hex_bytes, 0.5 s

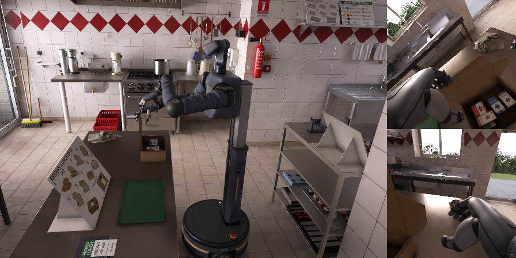R -358 711 1867, -23 75 -62, -95 -30 0, 48, tips 15 15 124, 21 78 125, 4 78 125, -13 78 122, -28 81 109. L -256 546 1614, -1 100 -1, 100 1 8, 69, tips 15 -5 124, 21 -89 125, 4 -89 125, -12 -89 121, -28 -91 109. Base. Camera 1740, 1 38 93, 100 -3 0

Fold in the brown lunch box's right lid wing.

9339E797B973A489FF77880080080080181980080080C8007FF8197FF80181880184D6167927E281679C6CB8007A98027FF8548018018468017F685780080184C7FD800800800
